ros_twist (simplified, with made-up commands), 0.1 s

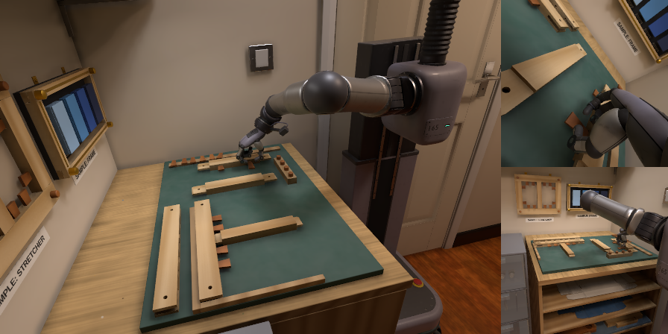R -57 -518 36, 0 0 -100, -2 -100 0, 12, tips 14 22 91, 15 57 92, 5 37 62, -8 34 56. Base. Camera 748 -654 449, -87 14 -46, 20 98 -8

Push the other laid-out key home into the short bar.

twist: {linear: {x: -0.003, y: -0.006, z: -0.010}, angular: {x: -0.11, y: 0.08, z: 0.00}}
gripper: {position: 0.012}
thumb: {thumb_x: 0.000, thumb_y: 0.000, thumb_z: 0.000}
index: {index_x: 0.000, index_y: 0.000, index_z: 0.000}
middle: {middle_x: 0.000, middle_y: 0.000, middle_z: 0.000}
ring: {ring_x: 0.000, ring_y: 0.000, ring_z: 0.000}
cmd_vel: {linear: {x: 0.000, y: 0.000}, angular: {z: 0.00}}
